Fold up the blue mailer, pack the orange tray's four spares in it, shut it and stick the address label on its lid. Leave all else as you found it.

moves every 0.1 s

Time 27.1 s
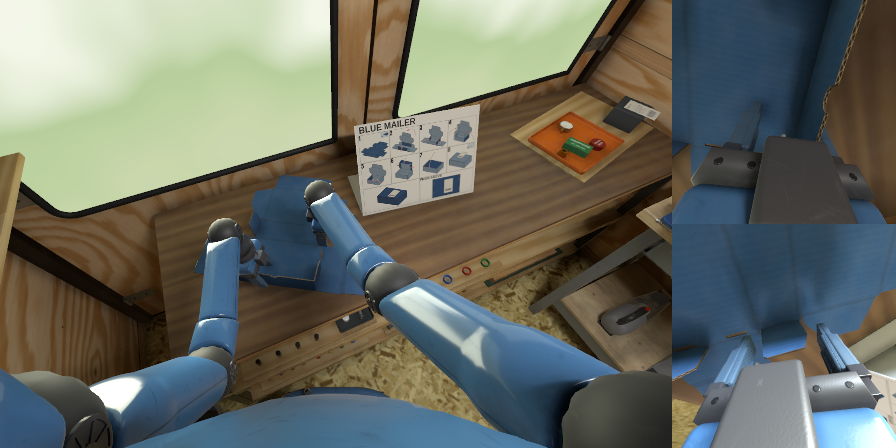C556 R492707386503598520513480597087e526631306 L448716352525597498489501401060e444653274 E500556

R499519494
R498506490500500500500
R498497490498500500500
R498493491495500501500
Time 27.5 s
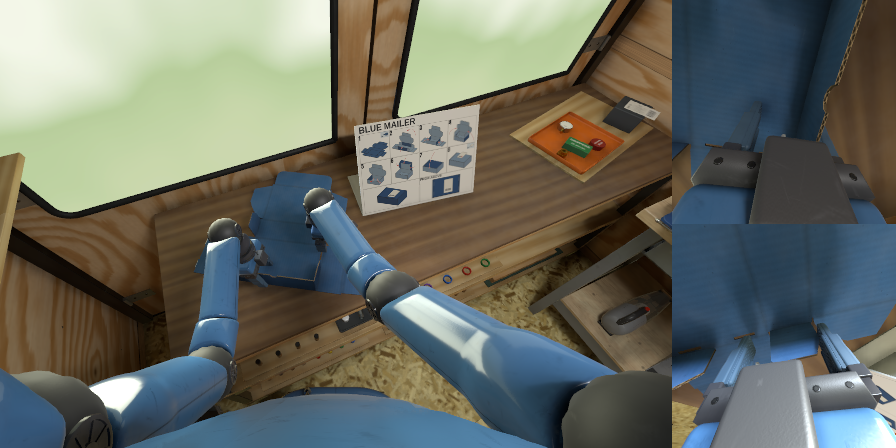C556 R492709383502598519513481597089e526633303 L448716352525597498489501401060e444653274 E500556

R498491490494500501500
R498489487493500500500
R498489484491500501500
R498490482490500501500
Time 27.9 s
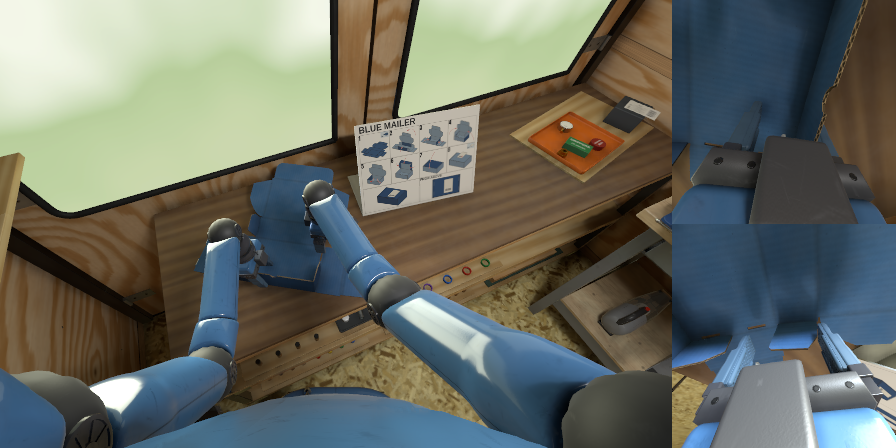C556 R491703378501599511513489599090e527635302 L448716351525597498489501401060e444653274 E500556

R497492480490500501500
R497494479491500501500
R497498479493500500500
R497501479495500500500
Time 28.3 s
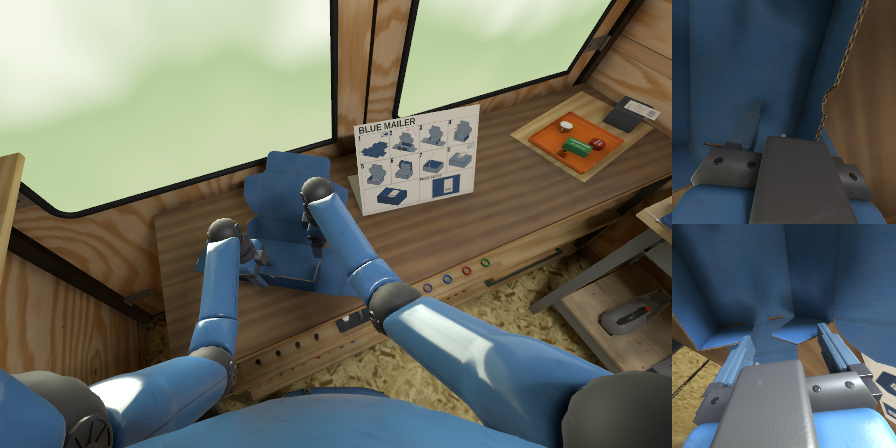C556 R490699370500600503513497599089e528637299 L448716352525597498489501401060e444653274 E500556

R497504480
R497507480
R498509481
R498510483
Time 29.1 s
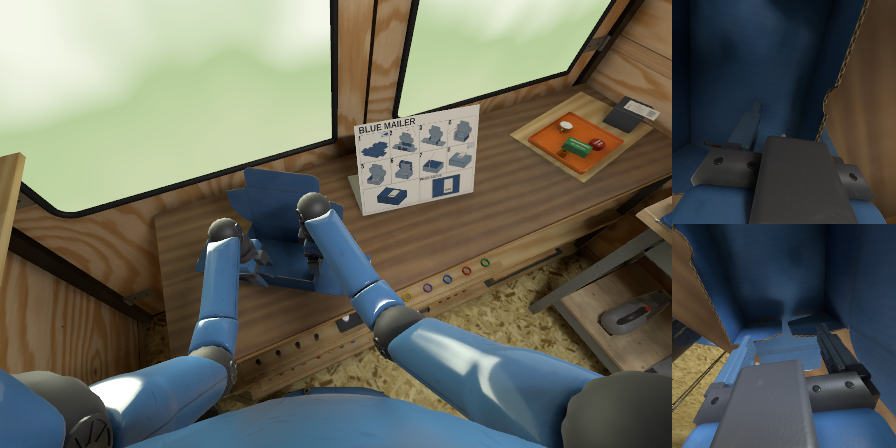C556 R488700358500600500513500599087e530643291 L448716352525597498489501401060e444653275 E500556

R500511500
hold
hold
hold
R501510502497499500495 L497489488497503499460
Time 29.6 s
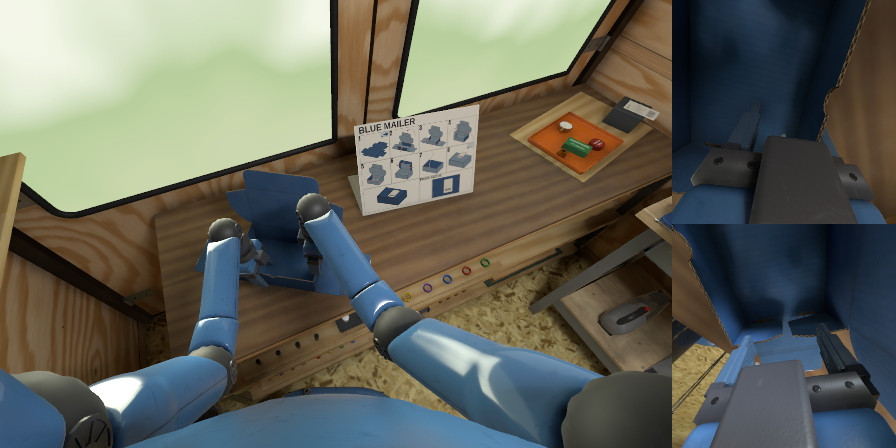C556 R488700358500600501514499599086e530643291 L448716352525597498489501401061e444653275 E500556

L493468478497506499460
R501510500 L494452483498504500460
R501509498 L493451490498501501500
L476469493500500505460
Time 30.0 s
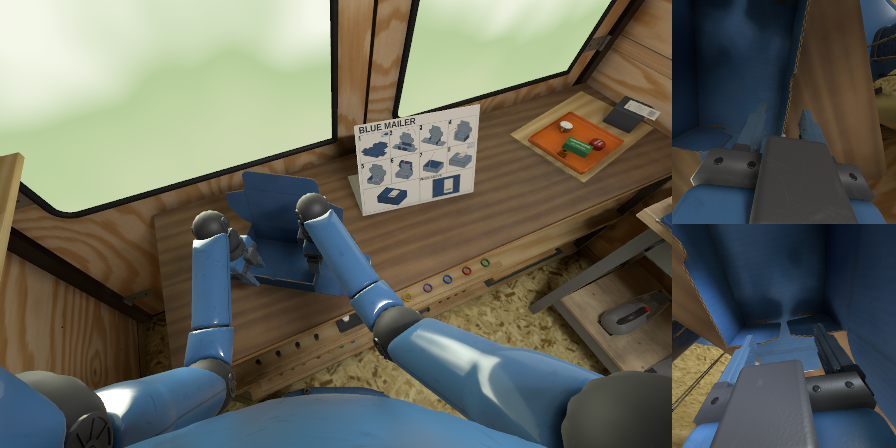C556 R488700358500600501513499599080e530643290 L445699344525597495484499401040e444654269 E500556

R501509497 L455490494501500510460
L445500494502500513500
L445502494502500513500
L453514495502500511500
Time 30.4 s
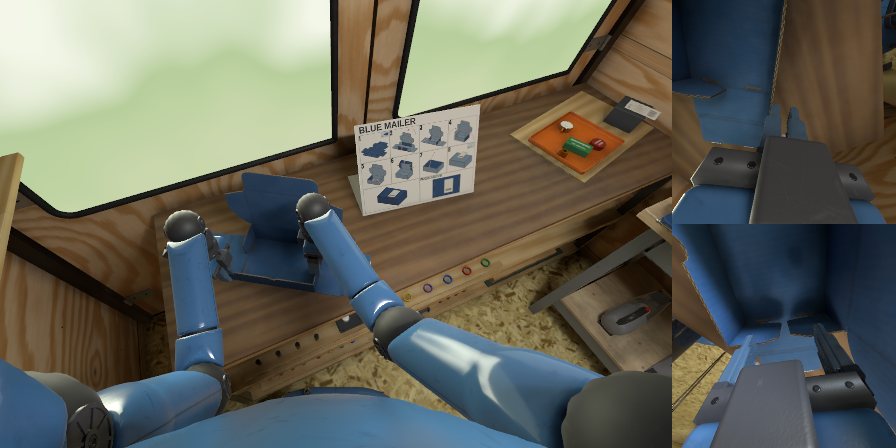C556 R488700357500600500513500599080e530643290 L427696341510599498484500401013e442655267 E500556

L464528496502500509500
L480538498
L494540502
L501528515500500499500
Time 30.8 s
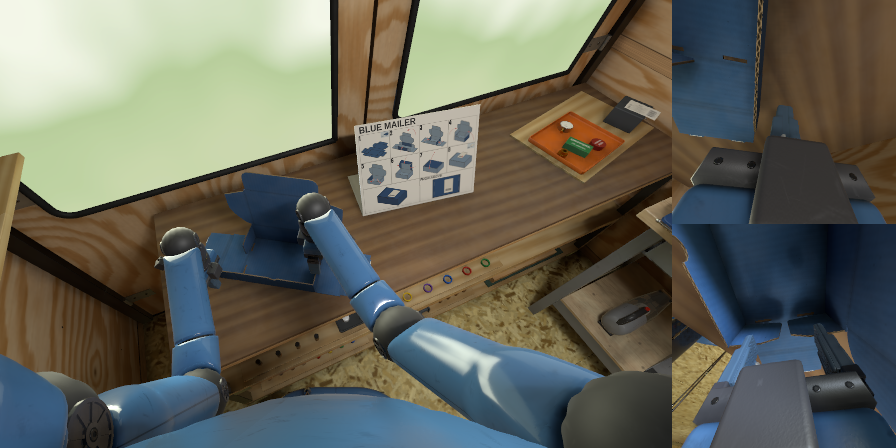C556 R488700357500600500513500599080e530643290 L415711340501600500484500401000e442655265 E500556

L503513527499500497500
L503504529499500494500
L504501525499500492500
L508500523499500491500
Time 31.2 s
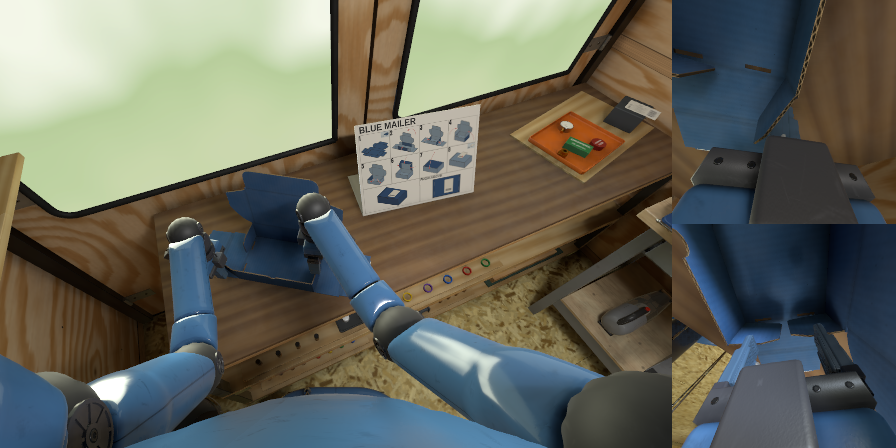C556 R488700357500600500513500599080e530643290 L416714351509600498484500401000e438652277 E500556

L515500523499500491500
L524500520499500491500
L531500515498500491500
L532500506498500491500
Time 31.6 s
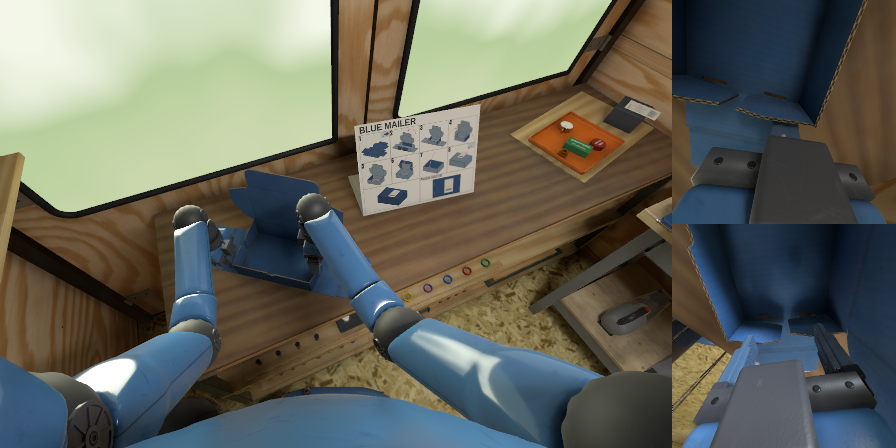C556 R488700357500600500513500599080e530643290 L426714359523597496484500401000e436648286 E500556

L531500498499500492500
L529501487499500495500
L524501481
L516501479500500499500
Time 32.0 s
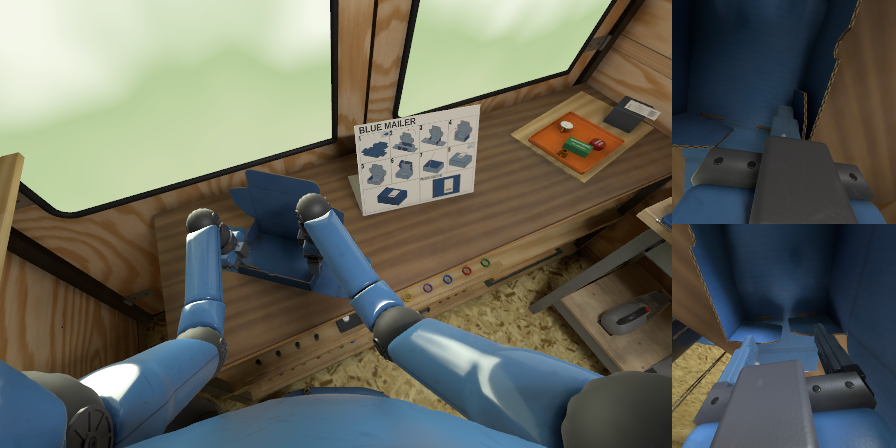C556 R488700357500600500513500599081e530643290 L438714354530595495484500401000e440650280 E500556

L508501482
L503501490
L501501497
hold
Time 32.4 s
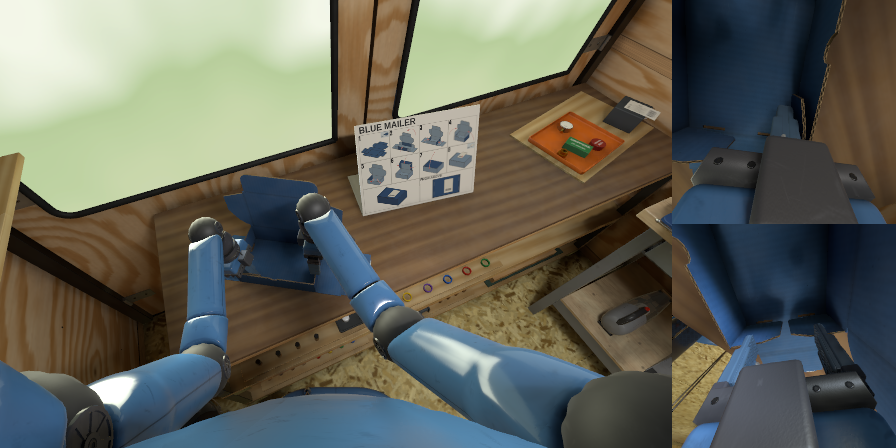C556 R488700357500600499512501599081e530643290 L440714350530595495484500401000e441652275 E500556

R502509499
hold
hold
L494477513499495505500
L488454524498488510500
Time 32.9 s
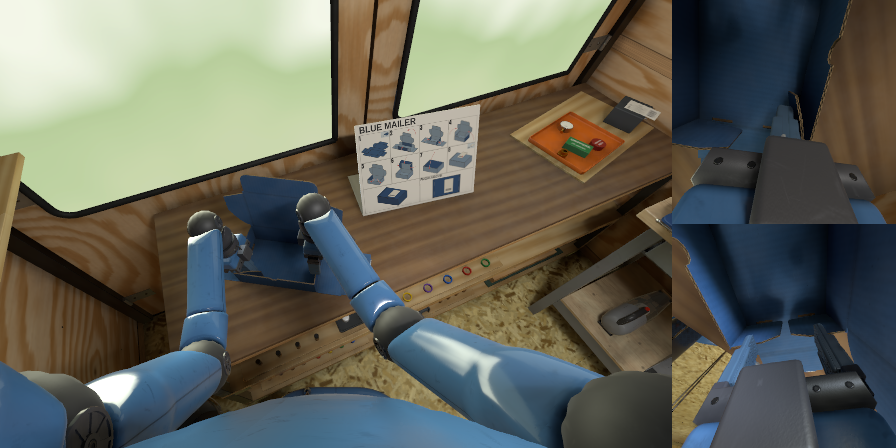C556 R488700357500600499512501599080e530643290 L439710351528596495487499401000e441652276 E500556

L487452523496474510500
L490463515493461508500
L492475510491455505500
L494484509491453503500
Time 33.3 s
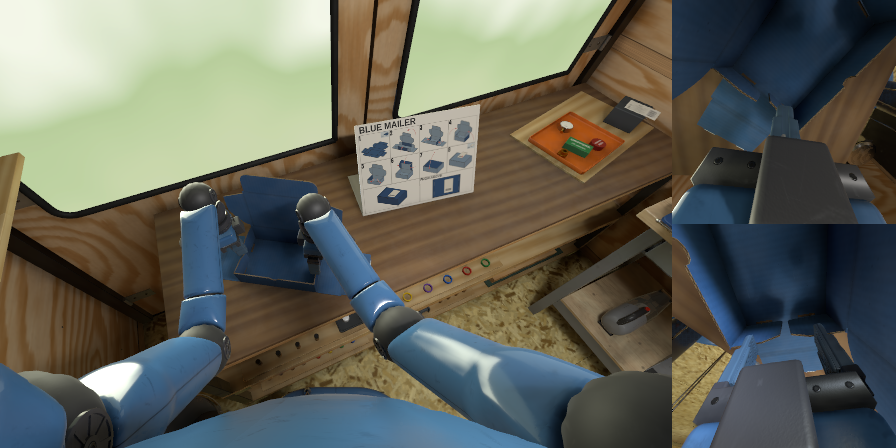C556 R488700357500600500512500599080e530643290 L434692359517598498547490412000e440650283 E500556

L493491508491453501500
L492493508493453500500
L489495508494453500500
L487496508494453500500
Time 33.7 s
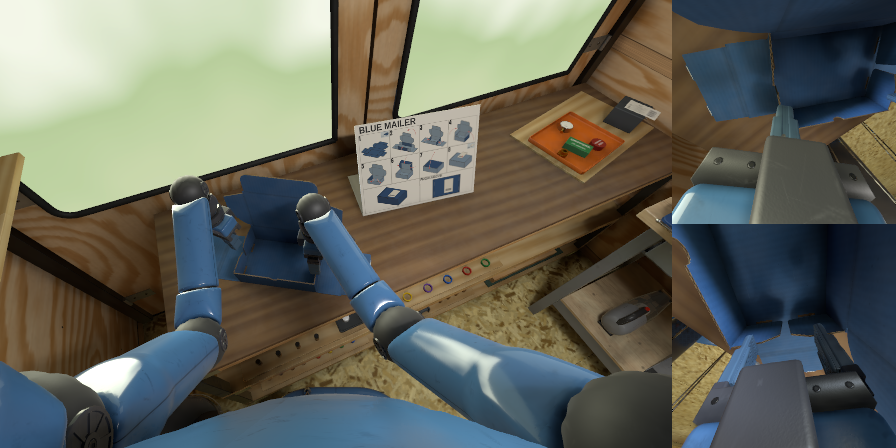C556 R488700357500600500512500599080e530643290 L430689362518598500593483466000e439648286 E500556

L485497508495452499500
L483497508496452499500
L482498509497453499500
L481498509497453499500
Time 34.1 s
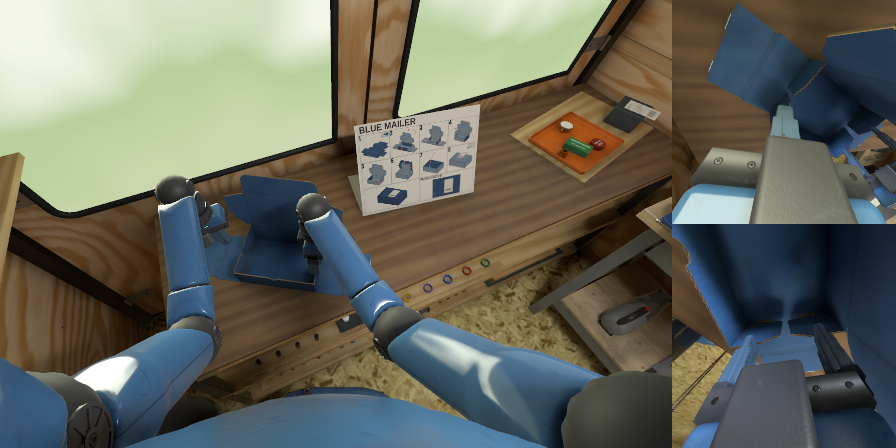C556 R488700357500600500512500599080e530643290 L423688365517598508591482537000e436648286 E500556

L481500508496453498500
L481501508497453497500
L479503509498452496500
L478506510498453495500
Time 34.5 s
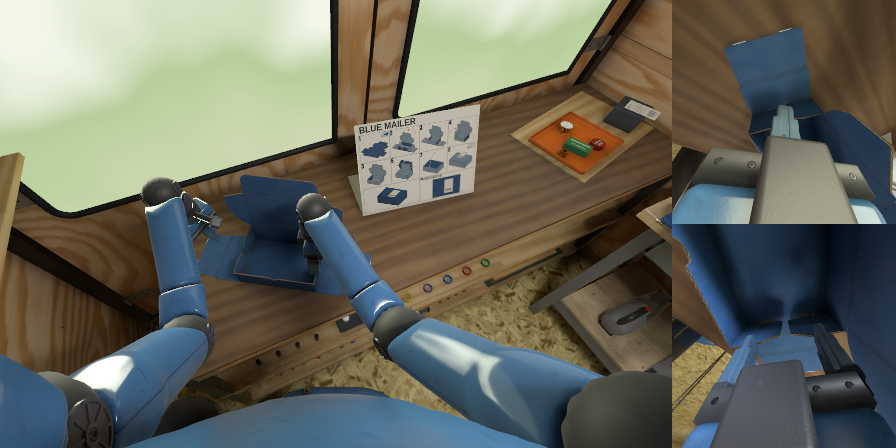C556 R488700357500600500512500599080e530643290 L414688368514598515542481588000e434647286 E500556

L477510512500453492500
L476513513502454490500
L474515512503454489500
L474516513504454489500
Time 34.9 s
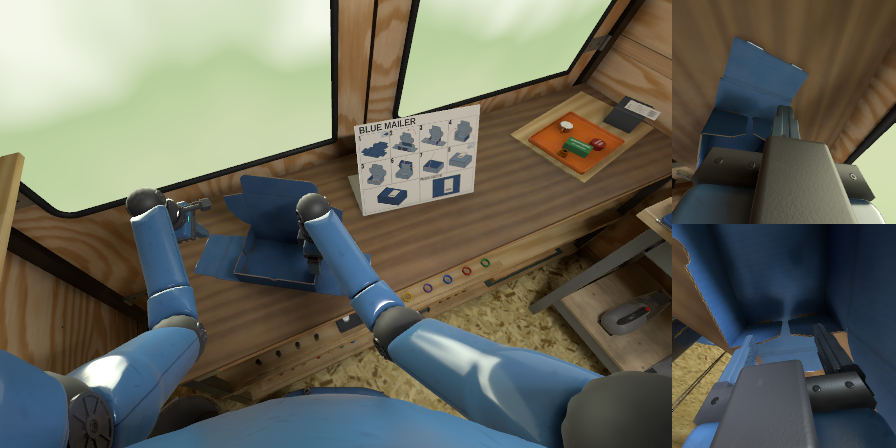C556 R488700357500600500513500599080e530643290 L403694373514595528472477593000e430647286 E500556

L474518513504454489500
L475519512504454488500
L477523511503454487500
L481529509503456485500
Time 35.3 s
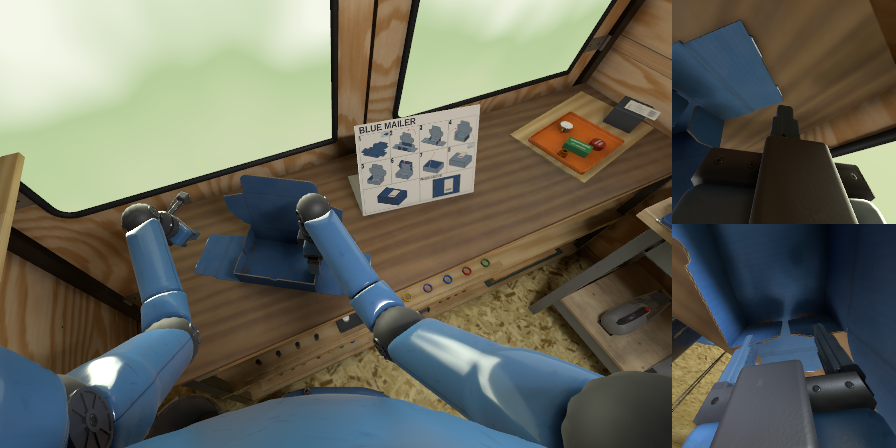C556 R488700357500600500513500599080e530643290 L393702377509592539420483558000e427646285 E500556

L487530507503462484500
L492529504502469486500
L496518503501482492500
L499506501501494497500
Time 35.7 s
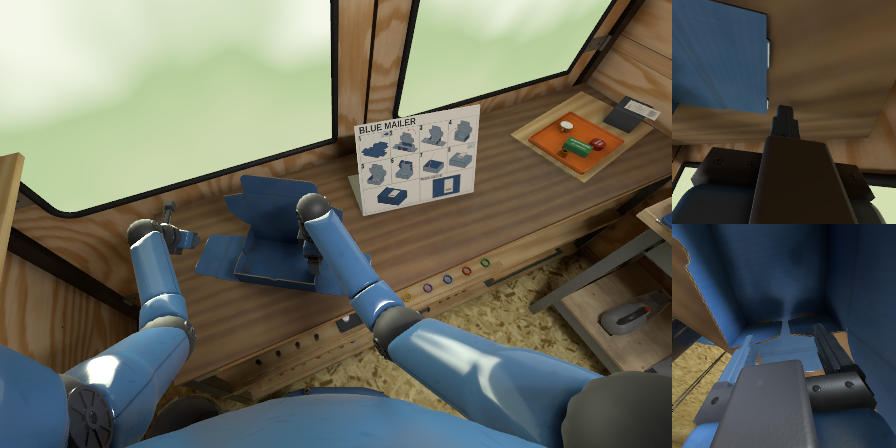C556 R488700357500600500513500599080e530643290 L389713379508588546401500516000e425646285 E500556

hold
L501501501
L501502501
L504508496500499501500
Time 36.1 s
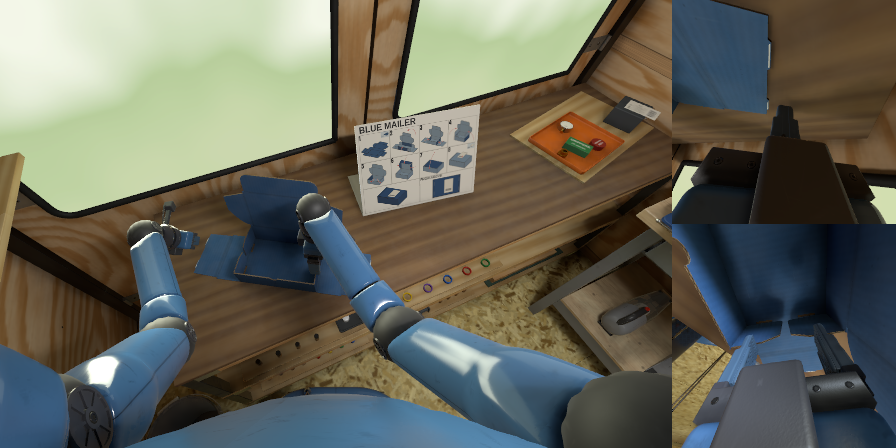C556 R488700357500600500513500599080e530643290 L389713379508588547401500516000e425646285 E500556

L508513492500498500500
L511510493
L510503497
L507502499499500500500
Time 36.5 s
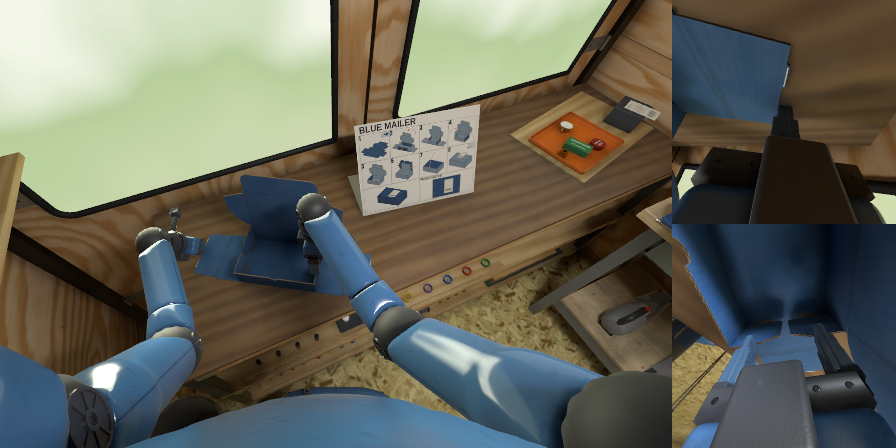C556 R488700357500600500513500599080e530643290 L393716376507588547401500514000e428648282 E500556

L503501501
L502498501
L502495501
L502491501500500500500
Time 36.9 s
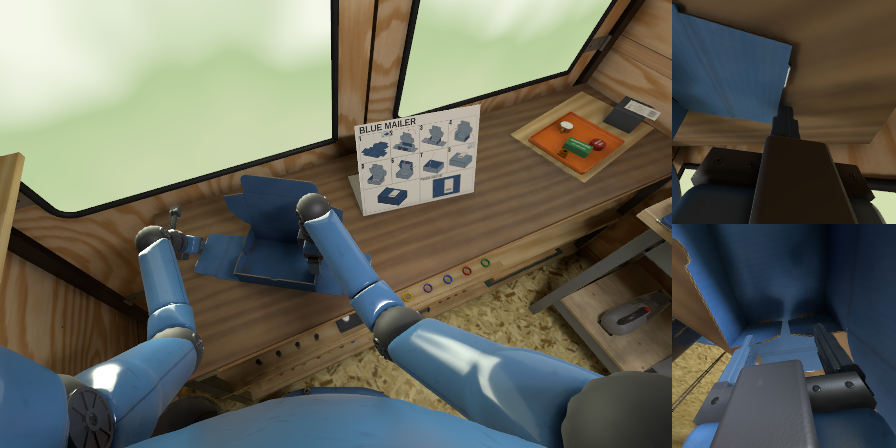C556 R488700357500600500513500599080e530643290 L393715376506588547401500514000e429648281 E500556

L503488500
L506485500
L508484500
L511482500
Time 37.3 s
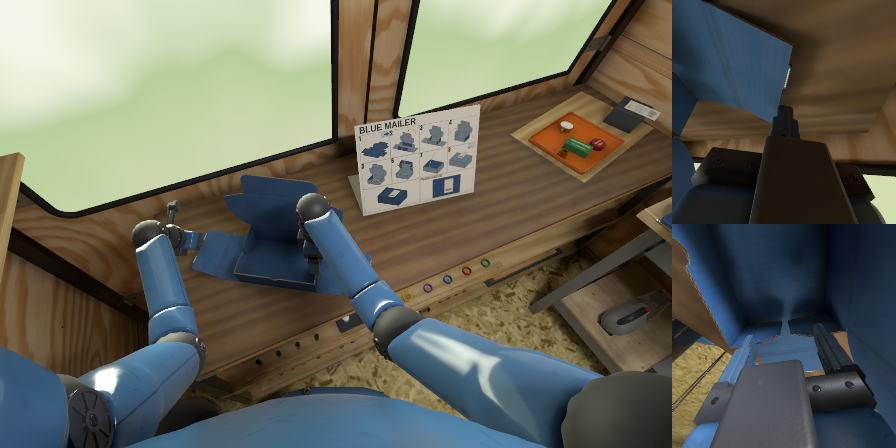C556 R488700357500600500513500599080e530643290 L395708376506588547401499514000e431649279 E500556

L515482499
L519484499
L522488498
L524496498
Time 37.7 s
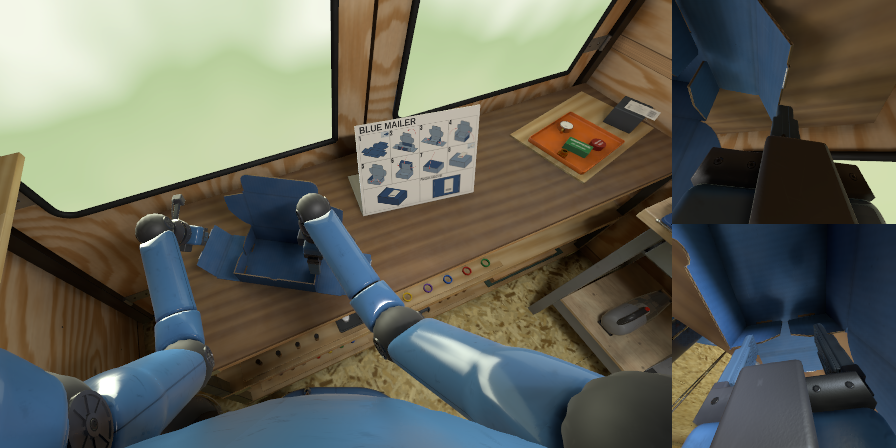C556 R488700357500600500513500599080e530643290 L402700375505588547401499513000e434651277 E500556

L523503498
L516506499
L507505500
hold
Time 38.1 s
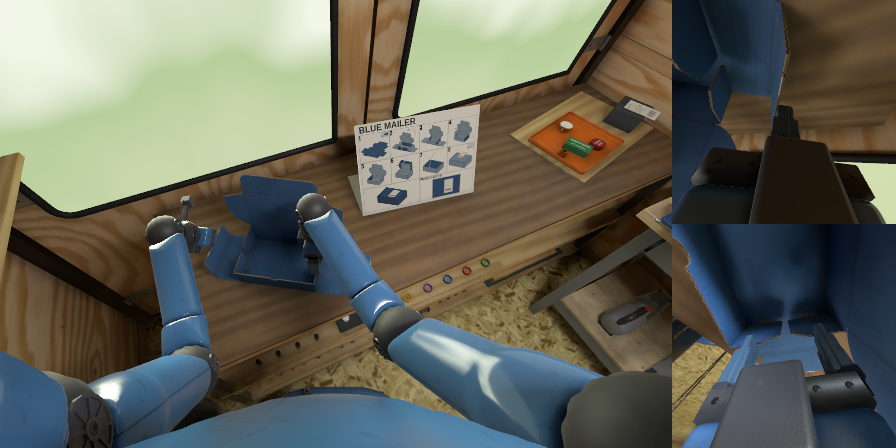C556 R488700357500600500513500599080e530643290 L407701374506588547401499514000e436652274 E500556

hold
hold
L500508502498500488540
L499514503496500477540
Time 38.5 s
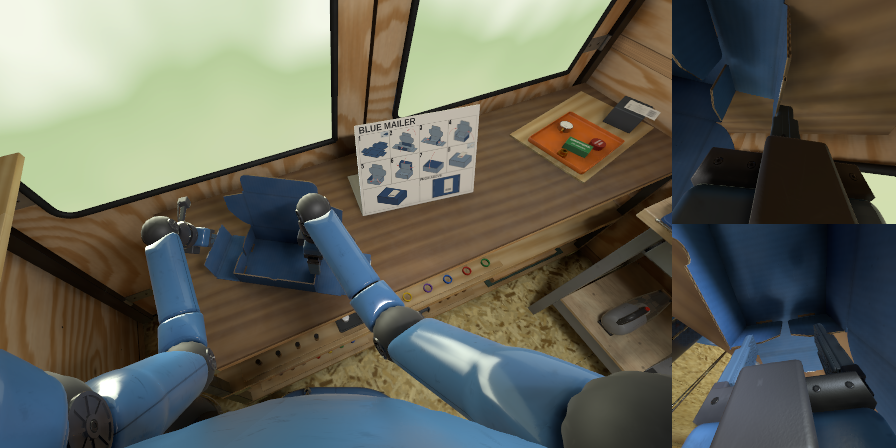C556 R488700357500600500513500599080e530643290 L407703375517588545402512513000e434652276 E500556

L496513503495500472540
L497509502495500471540
L501506501496500471540
L507505500496501472540
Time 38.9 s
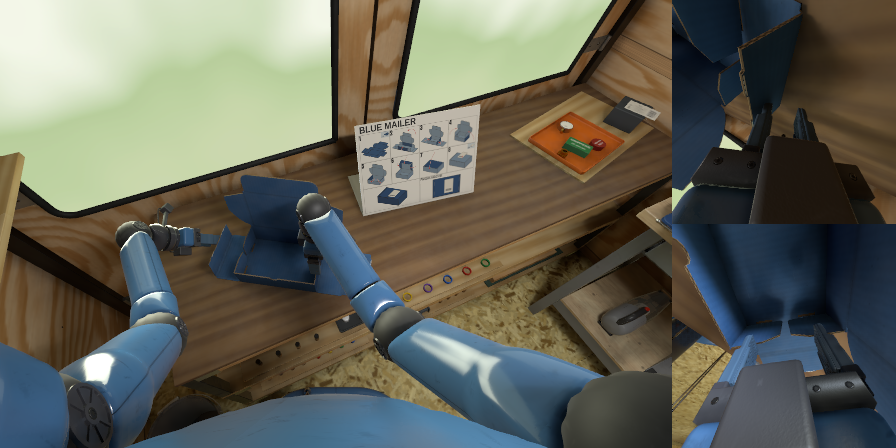C556 R488700357500600500513500599080e530643290 L407706375549577541413549512033e422644287 E500556

L513501499496501473532
L518498498496500475500
L519496498496500481500
L518495498497500487500
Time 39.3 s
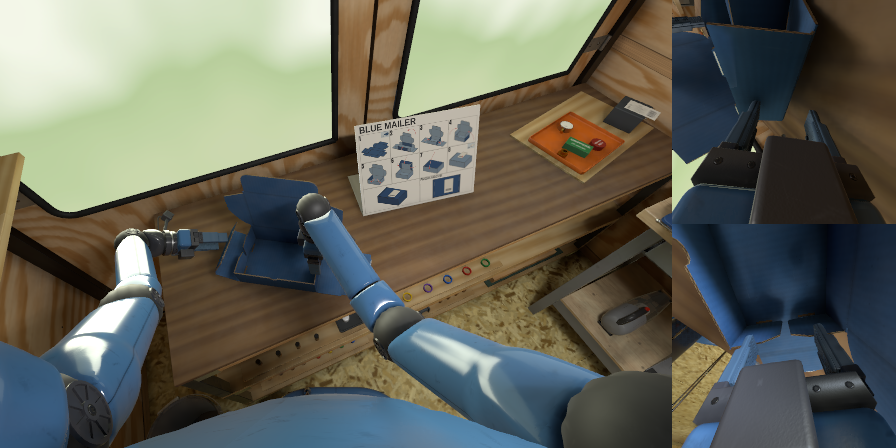C556 R488700357500600500513500599080e530643290 L413705374574556537437577509065e412635296 E500556

L517495498
L515495499
L510497499500500501500
hold
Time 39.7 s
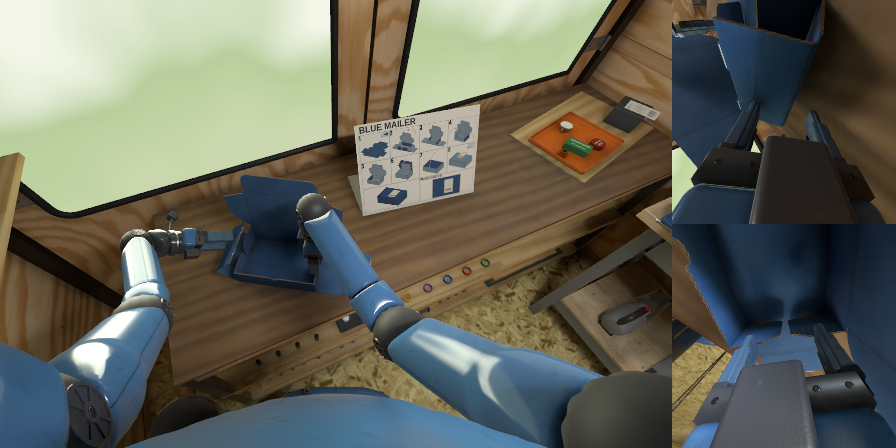C556 R488700357500600500513500599080e530643290 L419703373576553537441580508065e416639293 E500556

hold
hold
L504501500500500502480
L508499500500500503500
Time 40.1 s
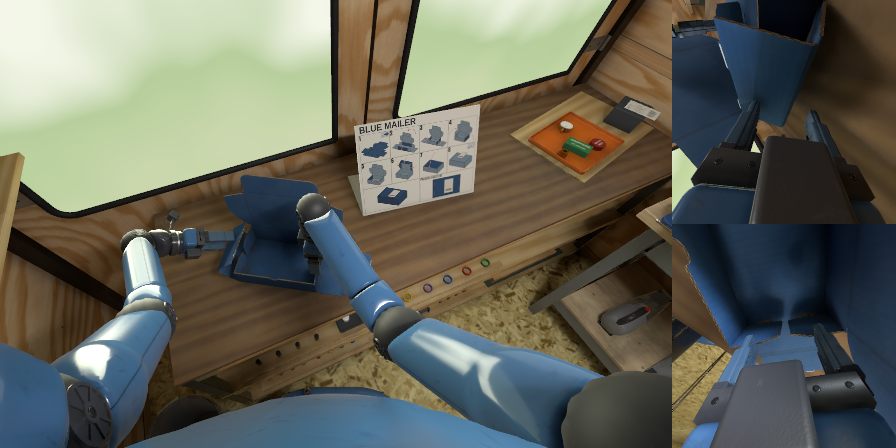C556 R488700357500600500513500599080e530643290 L420702373576554537440579508065e417640292 E500556

L513498499500501504500
L518496498501501505500
L519498498501500505500
L519500498501500506500
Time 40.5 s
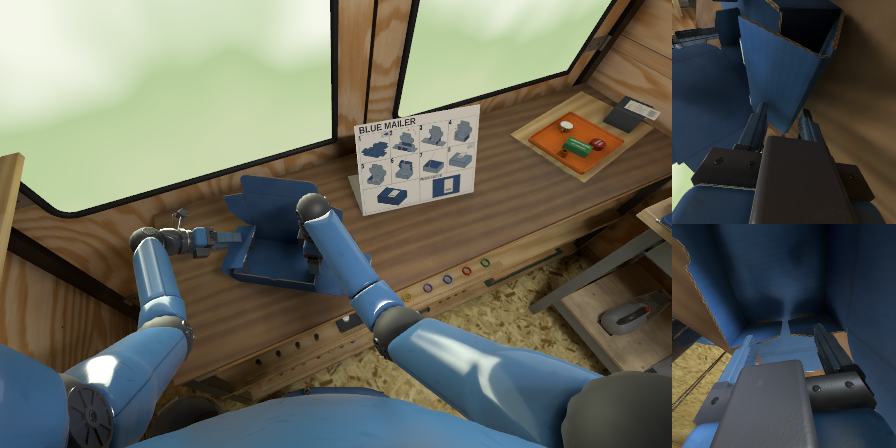C556 R488700357500600500513500599080e530643290 L427701372572558538434575509045e424645286 E500556

L518503498501500507500
L518504498501500508500
L515502499501500510500
L512501499501500513500
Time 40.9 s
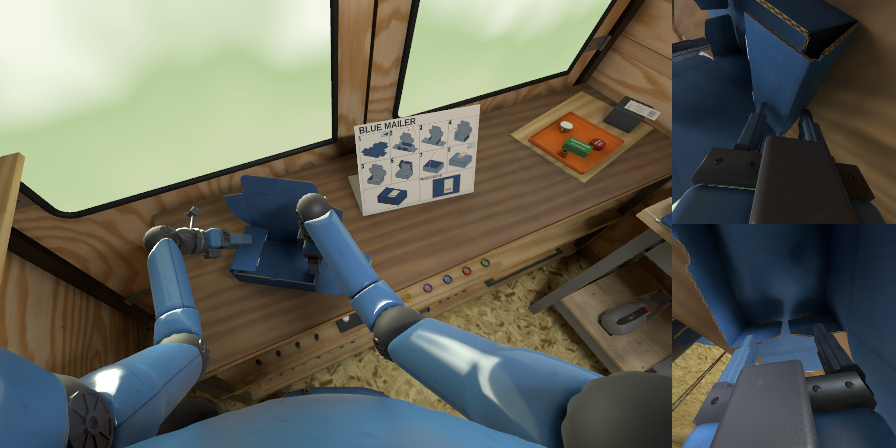C556 R488700357500600500513500599080e530643290 L433701371565566539426567510046e432650279 E500556

L508502500502500518500
L506504501503500523500
L504507501504500525500
L503511501504500526500
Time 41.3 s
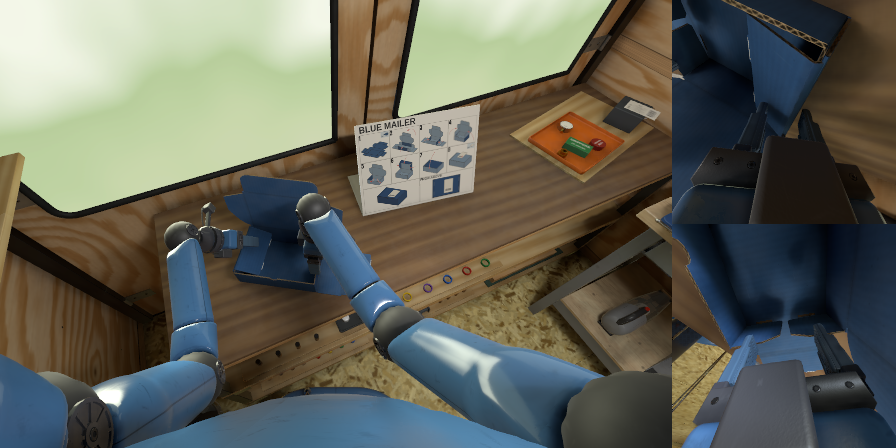C556 R488700357500600500513500599080e530643290 L436703371537583542407535513045e439653272 E500556

L502516501503500527500
L501517501503500524500
L500511501502500515500
hold
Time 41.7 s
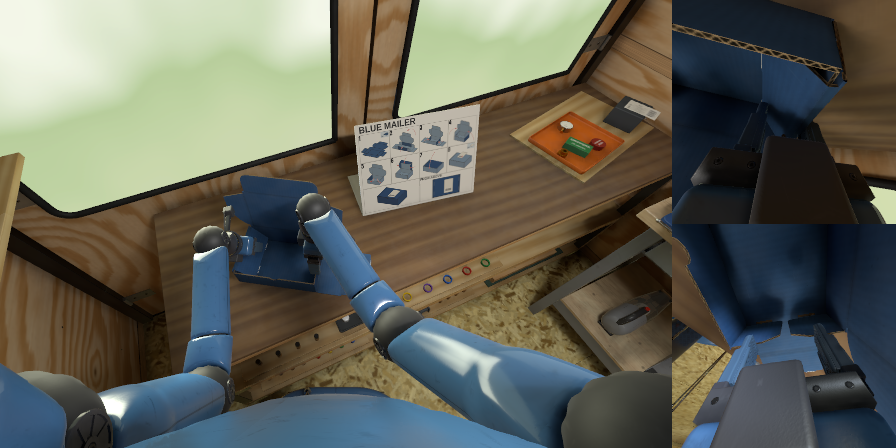C556 R488700357500600500513500599080e530643290 L436707371513588545401507514045e444655266 E500556

hold
R501510499498500500491 L496508506502500504490
R501511499 L492513510503500507490
L491513510503500505460
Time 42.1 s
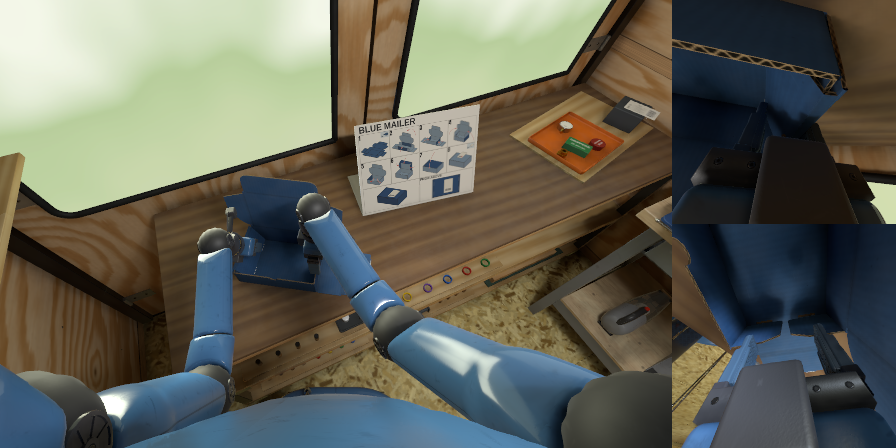C556 R488700358499600499513501599080e530643291 L434711373507587548401501514045e444655267 E500556

L493511508503500502460
L496508505501500500460
L497505503500499500467
hold
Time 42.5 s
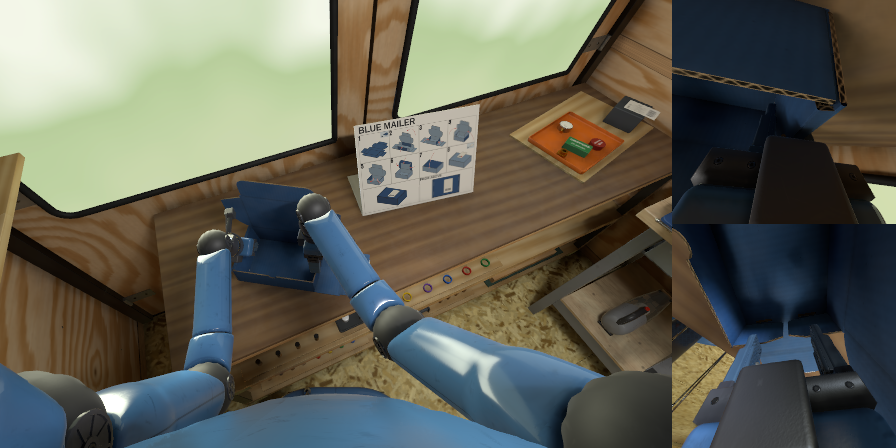C556 R487701358499600499513501599070e530643291 L433712374509586549401502514023e444655268 E500556

hold
hold
hold
hold
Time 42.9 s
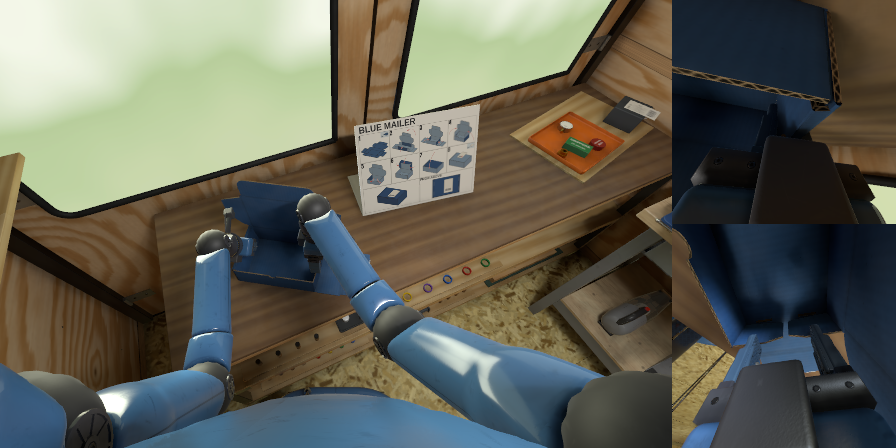C556 R488701358499600499513501599070e530643291 L433712374509586550401503514020e443655268 E500556

L498506501
hold
R500501502500500500500
hold
